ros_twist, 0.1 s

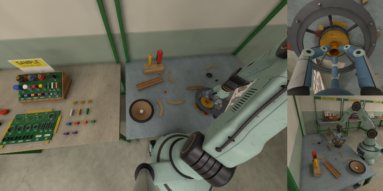R 305 -329 114, 0 0 -100, 96 -27 0, 25, tips 0 -22 146, 16 9 147, -18 9 146. Base. Camera 34 203 751, 48 -5 -87, -10 -99 0

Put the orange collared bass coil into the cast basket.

twist: {linear: {x: 0.001, y: 0.009, z: -0.020}, angular: {x: 0.00, y: 0.00, z: 0.00}}
gripper: {position: 0.010}
thumb: {thumb_x: 0.000, thumb_y: 0.000, thumb_z: 0.000}
index: {index_x: 0.000, index_y: 0.000, index_z: 0.000}
middle: {middle_x: 0.000, middle_y: 0.000, middle_z: 0.000}
cmd_vel: {linear: {x: 0.000, y: 0.000}, angular: {z: 0.00}}
